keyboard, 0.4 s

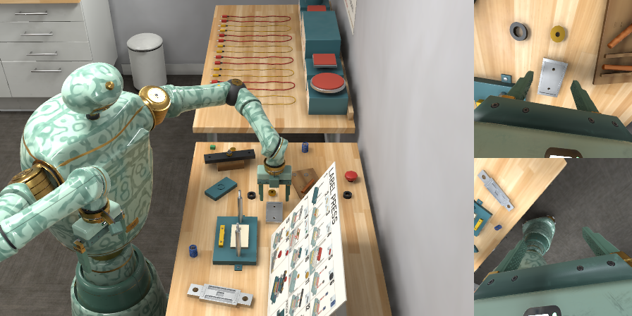R -345 1004 955, 0 100 0, -55 0 -84, 110. L 89 1287 1458, 1 100 1, 100 -1 -7, 74. Base. Camera 2147, -2 61 79, 100 3 0

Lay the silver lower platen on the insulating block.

L> f21
